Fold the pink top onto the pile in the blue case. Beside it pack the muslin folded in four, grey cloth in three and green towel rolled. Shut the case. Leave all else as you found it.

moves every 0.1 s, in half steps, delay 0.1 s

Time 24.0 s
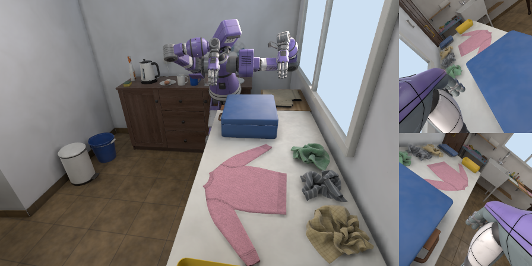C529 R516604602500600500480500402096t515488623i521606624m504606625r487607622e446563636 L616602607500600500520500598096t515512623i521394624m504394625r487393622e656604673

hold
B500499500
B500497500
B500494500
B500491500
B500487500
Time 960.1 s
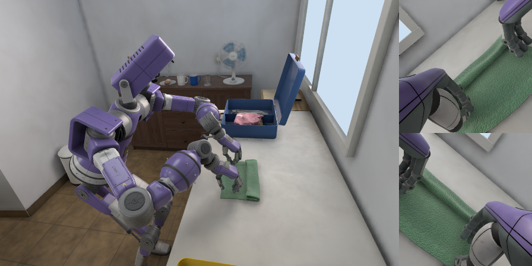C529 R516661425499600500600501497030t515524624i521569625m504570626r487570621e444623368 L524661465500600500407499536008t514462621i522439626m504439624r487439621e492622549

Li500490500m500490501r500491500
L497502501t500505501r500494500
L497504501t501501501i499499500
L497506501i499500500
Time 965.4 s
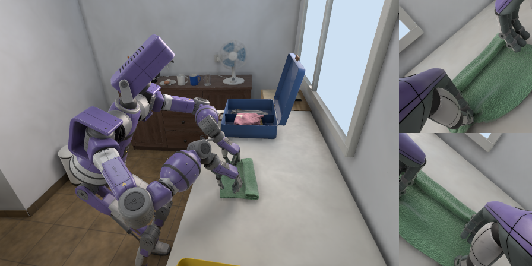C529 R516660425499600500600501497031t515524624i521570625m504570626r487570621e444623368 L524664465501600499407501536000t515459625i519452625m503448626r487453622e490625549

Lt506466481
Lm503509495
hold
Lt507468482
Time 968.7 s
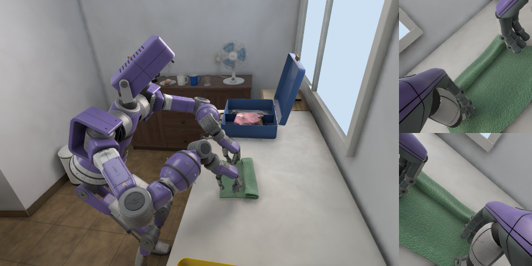C529 R516661425499600500600501497031t515524624i521570625m504570626r487570621e444623368 L524663465500600501407500537000t513452621i523451625m503450625r487450622e491623549

R501500503499494497500t500497500i500502500m500503500r500503500 L500496500499498502500t500505501i499498501m500498501r500498500
R504502508499486497500 L500492500497496501500t500514502i501491502m499490502r500492500
R506502508500486500500i500502500 L497490501498492499500t500524502i502481502m499478503r500481500
R505500504500492500500 L492492504500490500500t501524501i500483500m500481500
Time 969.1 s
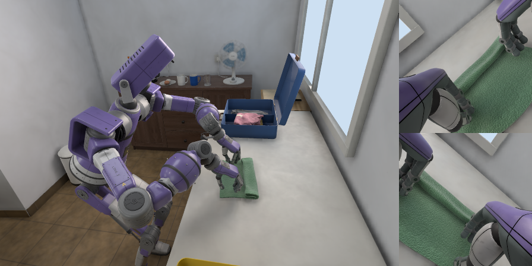C529 R517661426500600500600500504035t514522624i521572625m504572626r487573621e444623368 L524661465499600500406500534010t513466624i523443627m502439628r487440622e491623549

L490494505500490500500t501515500i500483499m501487499r501491499
L491496508500492500500t501506500i499491498m501495498r500493500
L491500510500492500500i499495499
L492502506500494500500i499499499m501500499
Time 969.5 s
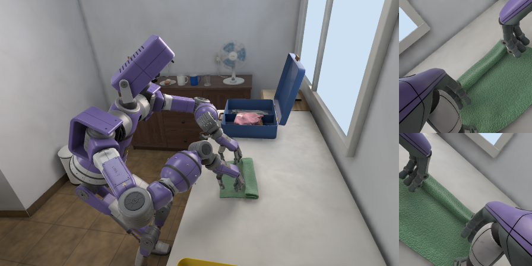C529 R518661426501600500600499505036t514522624i521572625m504572626r487573621e444623367 L522660467499600499404500528039t514480624i522427627m503426626r488428622e491624549

L495502503500496500500
L498502499t501499500i499500499
L498504499m500501500
hold
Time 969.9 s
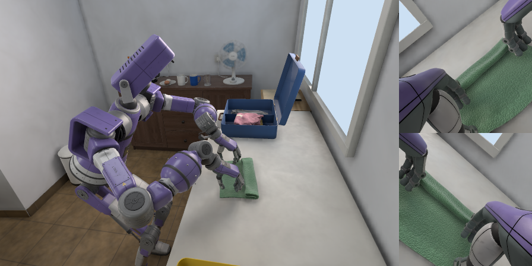C529 R518661426501600500600499505036t514522624i521572625m504572626r487573621e444623367 L521661467499600499403500526038t515480624i521427625m504427625r487427622e491624549

L500504500
L500506500
L500506500
L500504500
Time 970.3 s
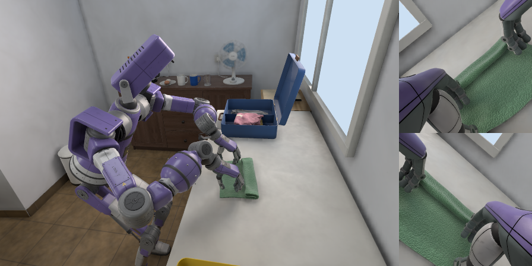C529 R517661426501600500600499505036t514522624i521572625m504572626r487573621e444623367 L521662467499600499403500526037t515479624i521427625m504427625r487427622e491625549

L500504500
hold
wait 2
L502502501
L502504501503500499500
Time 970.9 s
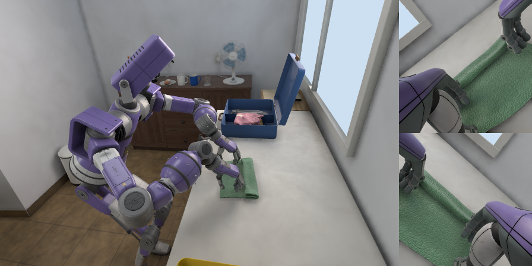C529 R518661426501600500600499505036t514522624i521572625m504572626r487573621e444623367 L521663467499600499403500526037t515479624i521427625m504427625r487427622e490625549

L502508501
L500506500
L500506500
hold
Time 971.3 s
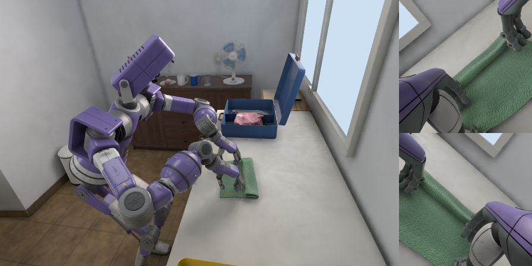C529 R518661426501600500600499505036t514522624i521572625m504572626r487573621e444623367 L521664467500600501403500526037t515479624i521427625m504427625r487427622e490625549

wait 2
L500502500
L500504500
L500506500
L500506500
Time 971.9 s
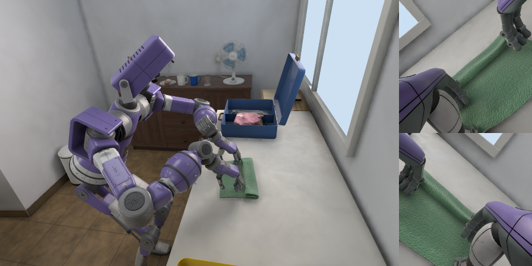C529 R517661426501600500600499505036t514522624i521572625m504572626r487573621e444623367 L521664467500600501403500526037t515479624i521427625m504428625r487427622e490626549

L500506500m500499500
hold
L499508502t500499501
hold
hold
L500508500500500500500
Li500500501
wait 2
Lt500493500i500506500m500504501r500506500
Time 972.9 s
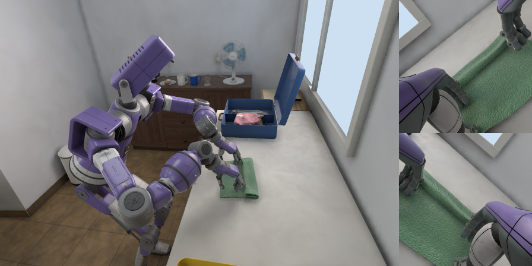C529 R517661426501600500600499505036t514522624i521572625m504572626r487573621e444623367 L521664467500600500403500526037t515479625i521428626m504427625r487427622e490626549

L500506500i500507499m500505500
Lt500493500i500508500m500505500r500506500
Lt501493500i500506500m500506500r500506500
Lt501494499i500506500m500505500r500506500
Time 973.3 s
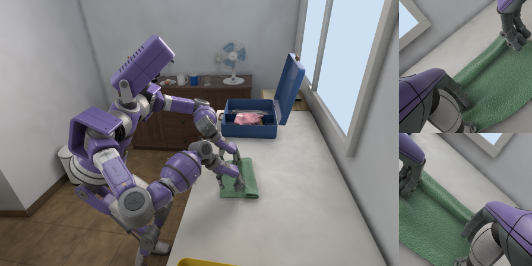C529 R517661426501600500600499505036t514522624i521572625m504572626r487573621e444623367 L521664467500600500403500526025t514473625i521434626m504432625r487433622e490626549

Lt501493499i500507499m500505500r500506500
Lt500494500i500507500m500505500r500506500
Lt500496500i500506500m500505500r500506500
Lt500495500i500506500m500505500r500506500
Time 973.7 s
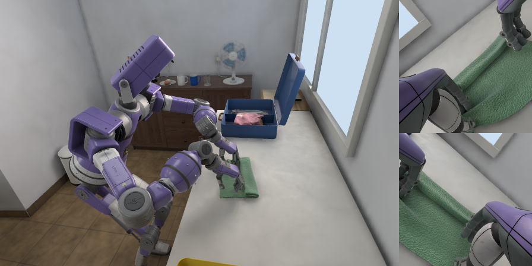C529 R517661426501600500600499505036t514522624i521572625m504572626r487573621e444623367 L521664467501600500403501526010t515466625i521442626m504440625r487442622e490626549

L499508502t500494499i500507499m500505500r500506500
Lt500493500i500508499m500506500r500506500
Lt500495500i500507499m500506500r500506499
Lt500498499i500507498m500507499r500505499
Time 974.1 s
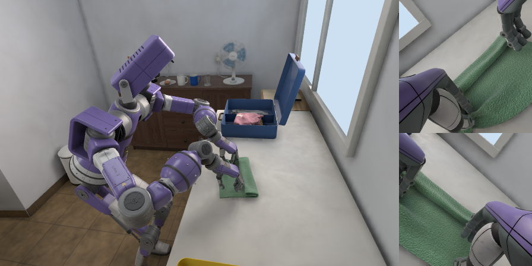C529 R517660426501600500600499505036t514522624i521572625m504572626r487573621e444623367 L521664467501600500403501526004t515465626i521447626m504444627r487450622e490626549

L500508500t501487496i499508497m501505498
Lt502472490i498516494m501508496
Lt504460482i497522490m501511494
L499506502t505458479i498525488m501511494
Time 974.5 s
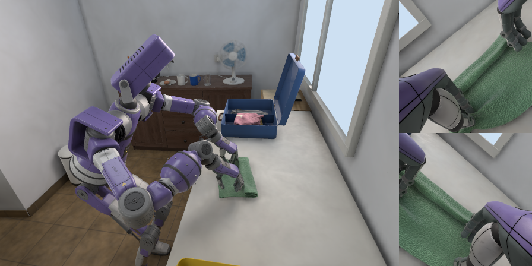C529 R517661426501600500600499505036t514522624i521572625m504572626r487573621e444623367 L521664467501600500403500526001t515464626i521448626m504448625r487453621e490626549

L502506501
Li497525488m501510495
hold
L502508501
hold
L503506499
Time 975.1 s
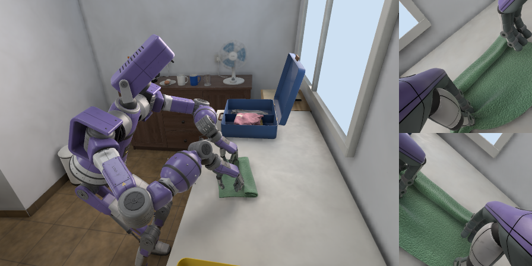C529 R517660426501600500600499505036t514522624i521572625m504572626r487573621e444623367 L522664467500600500403500526000t516463626i522448626m505448625r487453621e490626549

L504506499
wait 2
L502508501
hold
L502506501
hold
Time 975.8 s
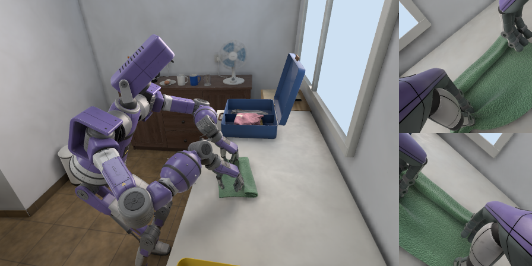C529 R517660426501600500600499505036t514522624i521572625m504572626r487573621e444623367 L522664467500600500404500526000t516463626i522448626m505449625r487453621e490626549

L502508501
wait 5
R497506501 L502504501
R496510501501500503500 L502500501
R494512500 L503498499
R496510499 L503494499
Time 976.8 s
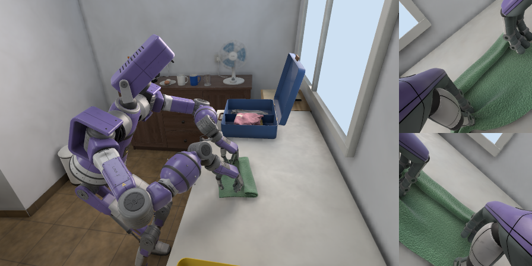C529 R517662426500600500600500505036t514522624i521572625m504572626r487573621e443624367 L522664467500600500403500526000t516463626i522448626m505449625r487453621e490626548

R497510501 L502492501
R500510500 L502492501
R500508500 L502492501
R500506500 L500492500
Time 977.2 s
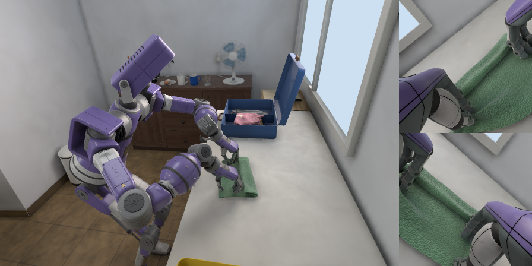C529 R516664426500600500600500505036t514522624i521572625m504572626r487573621e443625367 L523662467500600500403500526000t516463626i522448626m505449625r487453621e491625548

L500494500
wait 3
R500502500
R500504500
R500506500
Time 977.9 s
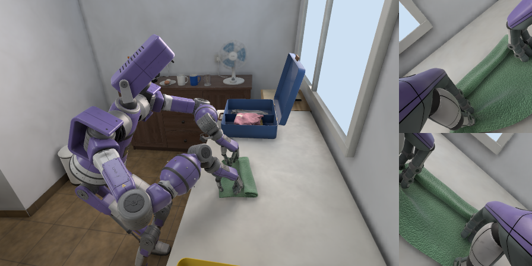C529 R516664426500600500600500505036t515522624i521572625m504572626r487573621e443625367 L523662467500600500403500526000t516463626i522448626m505449625r487453621e491625548

R500506500m500500499
Rt501500500
R498506499
hold
R500508500m500500501
hold
Rt501499501
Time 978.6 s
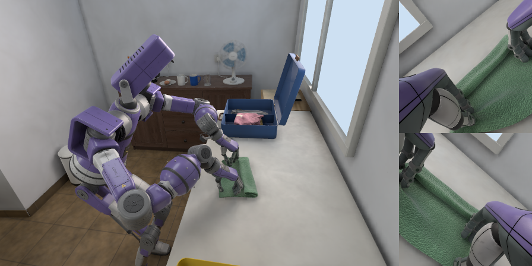C529 R516665426500600500600500505036t515521624i521572625m504572625r487573621e443625367 L523662467500600500403500526000t516463626i522448626m505449625r487453621e491625548

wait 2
R498508499
Rt501506500i500495500m500496500r500496500
hold
R498506499t500507499i500495500m500495500r500496500
Rt500507499i500495500m500496500r500496500
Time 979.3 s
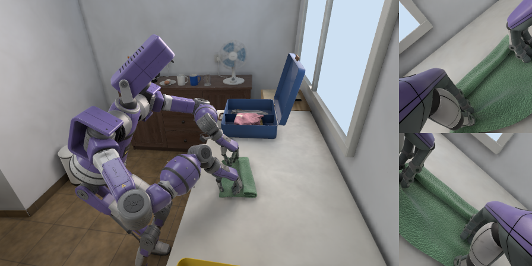C529 R516665426500600500600500505027t515525625i521568625m504568625r487569621e443625367 L523662467500600500403500526000t516463626i522448626m505449625r487453621e491625548

Ri500495500m500496500r500496500
Ri500495500m500496500r500496500
R500508500t500503500i500494500m500496500r500496500
Ri500494500m500496501r500496500
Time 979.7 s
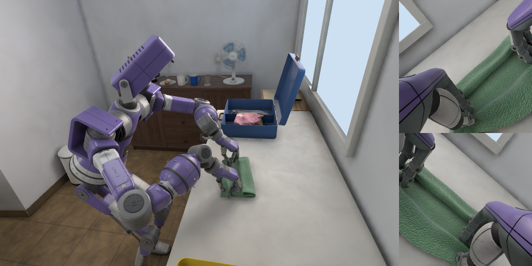C529 R516665426500600500600500505017t515530624i521562626m504562625r487564621e443625367 L523662467500600500403500526000t516463626i522448626m505449625r487453621e491625548

Rt500503500i500494499m500496500r500496500
Rt500504500i500494499m500495500r500496500
Ri500494500m500495500r500496500
Rt500504500m500496500r500496500
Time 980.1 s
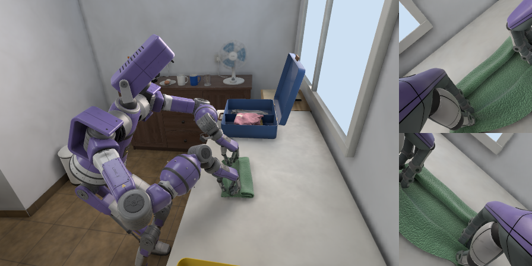C529 R516665426500600500600500505008t515533624i521556626m504556625r487559621e443625368 L523662467500600500403500526000t516463626i522448626m505449625r487453621e491625548

Rt500505500i500494500m500496500r500496500
Rt500505500i500493499m500496500r500496500
R498508499t500507500i500493498m500495500r500495500
Rt500502499m500495500r500495500
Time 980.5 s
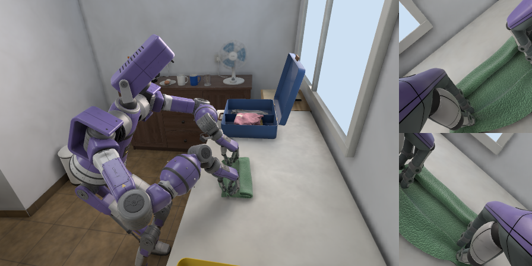C529 R516664426500600500600500505003t515534625i522552626m504552626r487554621e443625368 L523662467500600500403500526000t516463626i522448626m505449625r487453621e491625548

R498508499i499497499m500494500r500495500
Rt501513497i499494498m500498499r500495500
R498506499t503527491i498487494m501495496
Rt505539482i498480490m501492494
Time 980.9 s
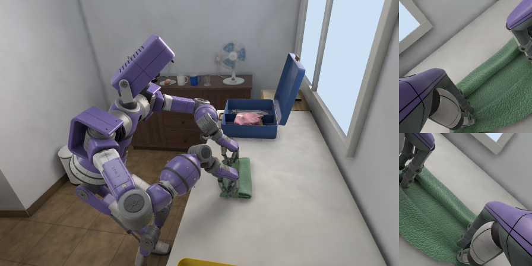C529 R516664426500600500600500505000t515536625i521551626m504551626r487548621e443625368 L523662467500600500403500526000t516463626i522448626m505449625r487453621e491625548

R501508498t505540479i498477488m501489493
Rm501489494
hold
Rt505538480
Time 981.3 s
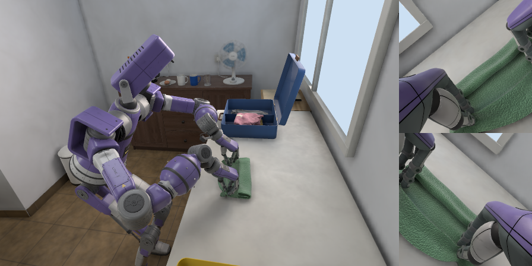C529 R516664426500600500600500505000t515538625i521551626m506551625r487547621e443625367 L523662467500600500403500526000t516463626i522448626m505449625r487453621e491625548

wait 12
R498506499
hold
hold
hold
R502500501500502500500 L503498499500502500500
R503492499498506499500 L506496500500506500500
R504486499498508499500 L506496500499508502500
R504482499500508500500 L506496502499508502500
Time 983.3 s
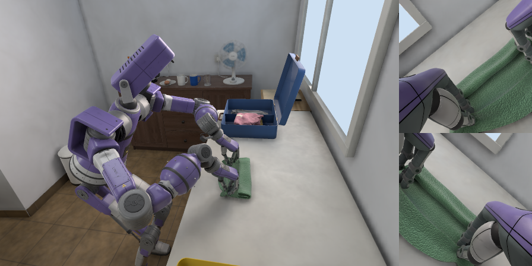C529 R516664426500600500600500503000t515538625i521551626m507551625r487547621e443625368 L523661467500600500404500528000t516463626i522448626m505449625r487453621e491624549

hold
R503494499
hold
hold
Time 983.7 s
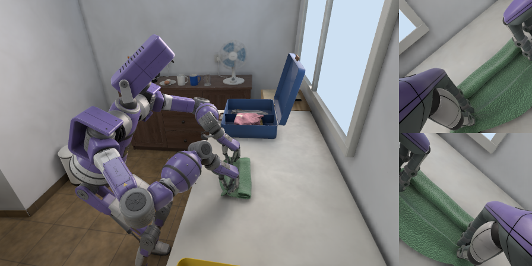C529 R517661426500600500600500500000t515538625i521551626m507551625r487547621e445624368 L524661467500600500405500531000t516463626i522448626m505449625r487453621e491624549

R504492499 L503494499501500498500
R507482498 L508486496
R509480499 L509484497
R511484497 L509486497499500502500
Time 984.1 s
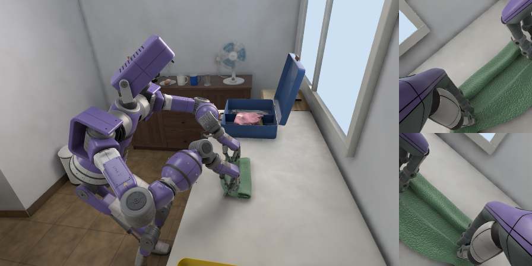C529 R518660426500600500600500500000t515538625i521551626m507551625r487547621e445623368 L525659467501600500405500531000t516463626i522448626m505449625r487453621e491623549

R513486498499500502500 L511486497501500504500
R516486497501500504500 L516486497501500504500
R518486497501500504500 L518486495501500504500
R518488495501500504500 L520488496501500504500
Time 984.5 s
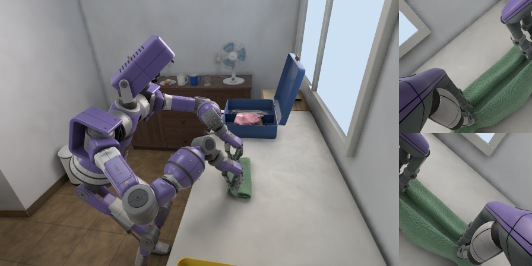C529 R521656425498600500600502500000t515538625i521551626m507551625r487547621e448621370 L528656466498600501405498531000t516463626i522448626m505449625r487453621e493621547

R518490495501500504500 L518490495501500504500
R518494497501500504500 L518496497501500504500
R518498497501500504500 L518498497501500504500
R518498495501500504500 L518498497501500504500
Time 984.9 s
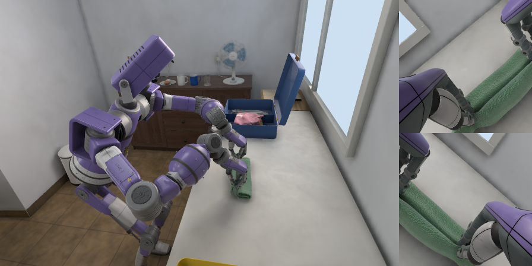C529 R525654425495600501600505500000t515538625i521551626m507551625r487547621e451620372 L531654465494600501405494531000t516463626i522448626m505449625r487453621e494620545

R518498495501500504500 L516496497501500504500
R516498497501500504500 L516498497501500504500
R509498499 L511498497
hold
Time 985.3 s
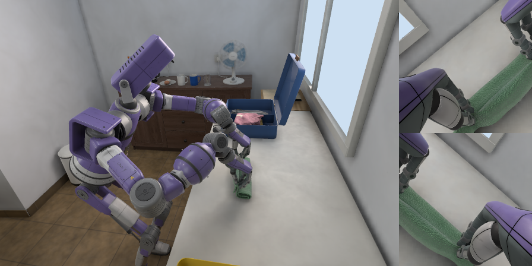C529 R528654424491600501600509500000t515538625i521551626m507551625r487547621e453619373 L535654464491600502405491531000t516463626i522448626m505449625r487453621e495619543

R500500500
hold
hold
R509504499501500504500 L508502500501500504500
R518504495502500507500 L517504499500500506500
